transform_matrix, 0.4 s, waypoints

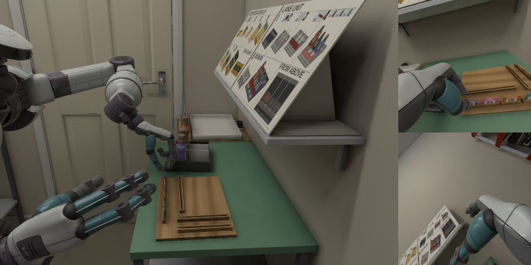R 544 -509 291, 71 68 17, 60 -71 36, 119, tips 21 -14 152, 30 130 154, 6 130 155. L 653 -39 78, 12 -34 -93, -98 -17 -6, 4, tips 21 -40 153, 24 -75 155, 9 -54 93. Camera 602 -948 548, 18 92 -36, 98 -18 2
right matrix: -0.365 0.602 0.710 0.544 0.150 -0.715 0.683 -0.509 0.919 0.356 0.171 0.291; gripper: 0.119; thumb: 0.021 -0.014 0.152; index: 0.030 0.130 0.154; middle: 0.006 0.130 0.155
left matrix: 0.135 -0.984 0.116 0.653 -0.926 -0.167 -0.339 -0.039 0.353 -0.062 -0.934 0.078; gripper: 0.004; thumb: 0.021 -0.040 0.153; index: 0.024 -0.075 0.155; middle: 0.009 -0.054 0.093

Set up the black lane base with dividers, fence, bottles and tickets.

left matrix: 0.135 -0.984 0.116 0.653 -0.926 -0.167 -0.339 -0.038 0.353 -0.062 -0.934 0.052; thumb: 0.021 -0.041 0.154; index: 0.023 -0.076 0.155
